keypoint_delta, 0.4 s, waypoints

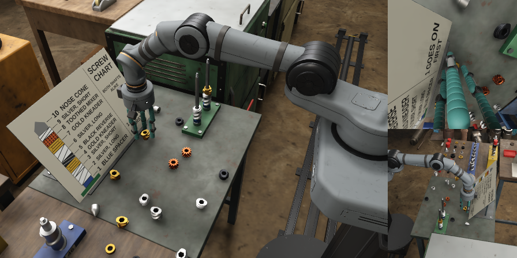R -181 817 816, 1 100 -1, 80 0 60, 47. Base. Camera 841, 0 70 71, 100 1 0

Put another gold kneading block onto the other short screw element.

R500500500516500513483500488
